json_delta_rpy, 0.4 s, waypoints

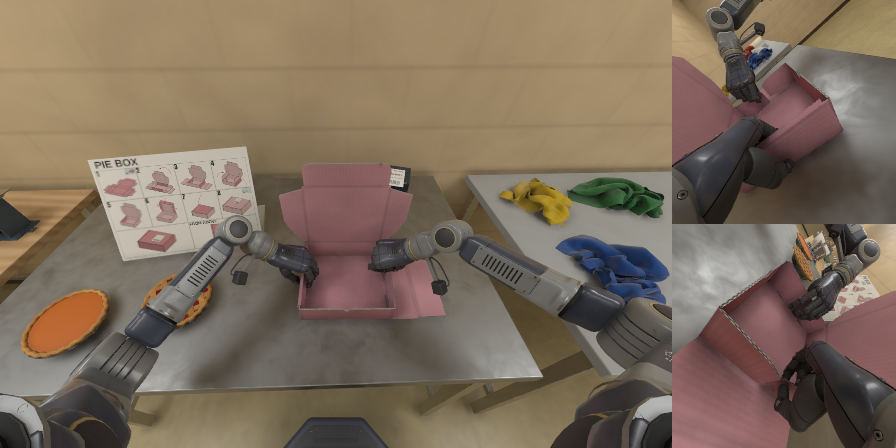R 511 -131 30, 30 0 -95, 3 100 1, 0, tips 17 36 106, 19 50 107, 7 45 63, -10 43 56, -22 41 51. L 478 92 19, 0 -14 -99, 0 99 -14, 3, tips 17 -42 122, 24 -59 125, 4 -60 124, -12 -60 121, -27 -61 109. Base. Head 0 45. Camera 113 1 612, 71 0 -71, 0 -100 0

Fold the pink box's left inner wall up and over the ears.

{"right": {"position": {"x": 0.6, "y": -1.1, "z": -6.5}, "rotation": {"roll": -0.2, "pitch": 0.2, "yaw": 0.0}, "thumb": {"thumb_x": 3.8, "thumb_y": 24.6, "thumb_z": -16.8}, "index": {"index_x": 6.1, "index_y": -21.9, "index_z": -19.0}, "ring": {"ring_x": -0.1, "ring_y": 0.3, "ring_z": -0.2}, "little": {"little_x": 0.7, "little_y": -0.9, "little_z": 0.7}}, "left": {"position": {"x": 0.7, "y": 0.0, "z": -3.0}, "rotation": {"roll": -6.6, "pitch": 0.0, "yaw": 0.2}, "grip": 0.00, "thumb": {"thumb_x": 4.0, "thumb_y": -35.1, "thumb_z": -21.9}, "index": {"index_x": -4.4, "index_y": 21.1, "index_z": -9.5}, "middle": {"middle_x": 0.6, "middle_y": 8.3, "middle_z": -3.8}, "ring": {"ring_x": 0.1, "ring_y": 5.2, "ring_z": -1.8}, "little": {"little_x": 0.1, "little_y": 3.6, "little_z": -0.9}}, "base": {"forward": 0.1, "left": 0.1, "turn_left": 0.0}}
